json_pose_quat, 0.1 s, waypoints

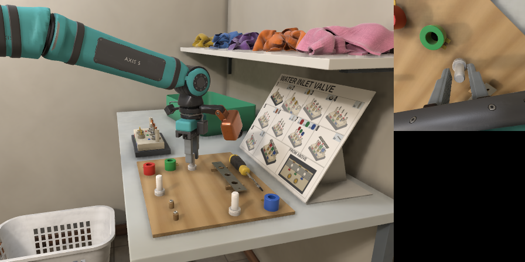R 783 30 49, 0 0 -100, 86 52 0, 28. Camera 323 -680 376, 54 80 -28, 83 -56 -1
{"arm": {"position": [0.783, 0.030, 0.049], "rotation": [0.001, 0.491, 0.871, 0.000], "gripper": 0.028}}

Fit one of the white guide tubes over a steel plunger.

{"arm": {"position": [0.784, 0.030, 0.049], "gripper": 0.000}}
